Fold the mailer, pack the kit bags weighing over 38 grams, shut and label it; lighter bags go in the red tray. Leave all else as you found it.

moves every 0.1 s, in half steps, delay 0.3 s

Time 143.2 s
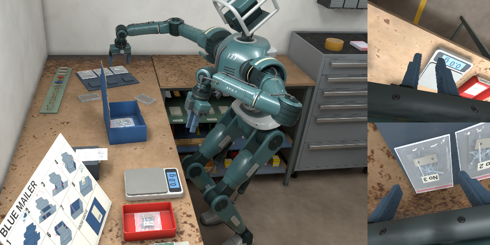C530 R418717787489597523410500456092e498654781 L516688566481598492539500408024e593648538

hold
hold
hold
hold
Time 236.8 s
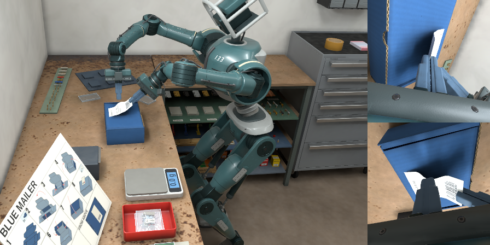C530 R438697640506595470598500521000e466637724 L452698633427567484435426485000e507635572

R509542472e497516468
R504528492500500500500e500506490
R500514500
hold
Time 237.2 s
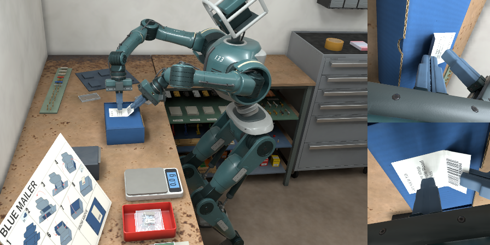C530 R441705629506595470598500521000e464641714 L453704633427567484435426485000e505638574

hold
L500498500500500500514
L502496500
L514496503
R500512500 L528494507
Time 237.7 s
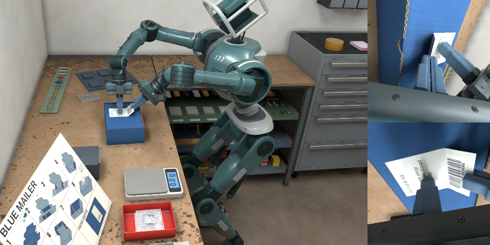C530 R441707628506595470598500521000e464641712 L453704633427567484435426485000e505638574

R496500500 L543490512
R492486498 L540490502
R478484495 L530484467
R470490493 L519474427e547476432
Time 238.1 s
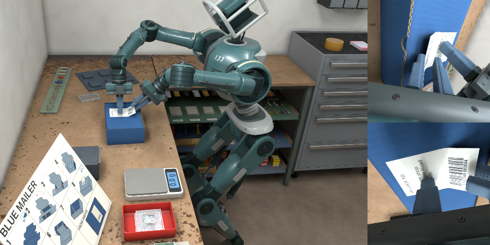C530 R441707627506595470598500521000e464641712 L455704634427567484435426485014e505638574

R478512495 L514472407e564474415
R492522498 L514474407e572480415
R498518500500500500500 L514474409
R500508500 L512472409
